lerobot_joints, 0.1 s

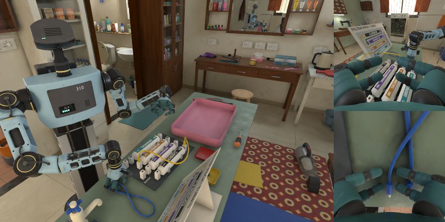R joints 48 7 -76 85 48 -92 138, 397 41 -7, 0 0 -100, 40 -92 0, 24, tips 19 -20 109, 19 20 109, -19 19 109, -19 -20 109. L joints -21 10 64 122 111 -98 28, 316 375 235, 70 -70 -15, -70 -71 0, 24, tips 19 20 109, 19 -20 109, -19 -20 109, -19 20 109. Torso joints 710. Base. Camera 1044 -182 764, -68 55 -49, 64 77 -1
{"right_j1.pos": 48.5, "right_j2.pos": 7.0, "right_j3.pos": -76.3, "right_j4.pos": 84.8, "right_j5.pos": 48.2, "right_j6.pos": -92.3, "right_j7.pos": 138.0, "right_grip.pos": 21, "right_thumb_x.pos": 18.6, "right_thumb_y.pos": -19.7, "right_thumb_z.pos": 108.9, "right_index_x.pos": 18.6, "right_index_y.pos": 20.3, "right_index_z.pos": 108.8, "right_middle_x.pos": -18.6, "right_middle_y.pos": 19.3, "right_middle_z.pos": 108.5, "right_ring_x.pos": -18.6, "right_ring_y.pos": -20.0, "right_ring_z.pos": 109.0, "left_j1.pos": -20.9, "left_j2.pos": 9.8, "left_j3.pos": 64.5, "left_j4.pos": 122.0, "left_j5.pos": 110.6, "left_j6.pos": -97.5, "left_j7.pos": 28.0, "left_grip.pos": 22, "left_thumb_x.pos": 18.5, "left_thumb_y.pos": 20.4, "left_thumb_z.pos": 108.7, "left_index_x.pos": 18.6, "left_index_y.pos": -20.2, "left_index_z.pos": 109.0, "left_middle_x.pos": -18.6, "left_middle_y.pos": -20.4, "left_middle_z.pos": 108.8, "left_ring_x.pos": -18.6, "left_ring_y.pos": 20.5, "left_ring_z.pos": 108.8, "t1.pos": 710.0, "forward.pos": 0.0, "left.pos": 0.0, "turn_left.pos": 0.0}

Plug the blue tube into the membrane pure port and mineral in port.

{"right_j1.pos": 48.3, "right_j2.pos": 7.0, "right_j3.pos": -76.4, "right_j4.pos": 84.2, "right_j5.pos": 48.1, "right_j6.pos": -91.7, "right_j7.pos": 137.6, "right_grip.pos": 21, "right_thumb_x.pos": 18.6, "right_thumb_y.pos": -20.2, "right_thumb_z.pos": 109.1, "right_index_x.pos": 18.6, "right_index_y.pos": 19.3, "right_index_z.pos": 109.8, "right_middle_x.pos": -18.6, "right_middle_y.pos": 19.8, "right_middle_z.pos": 110.1, "right_ring_x.pos": -18.6, "right_ring_y.pos": -19.1, "right_ring_z.pos": 110.0, "left_j1.pos": -20.8, "left_j2.pos": 9.9, "left_j3.pos": 64.4, "left_j4.pos": 122.0, "left_j5.pos": 110.6, "left_j6.pos": -97.5, "left_j7.pos": 28.1, "left_grip.pos": 22, "left_thumb_x.pos": 18.5, "left_thumb_y.pos": 20.4, "left_thumb_z.pos": 108.7, "left_index_x.pos": 18.6, "left_index_y.pos": -20.5, "left_index_z.pos": 109.1, "left_middle_x.pos": -18.6, "left_middle_y.pos": -20.3, "left_middle_z.pos": 108.9, "left_ring_x.pos": -18.6, "left_ring_y.pos": 20.3, "left_ring_z.pos": 108.7, "t1.pos": 709.7, "forward.pos": -0.1, "left.pos": 0.0, "turn_left.pos": 0.0}
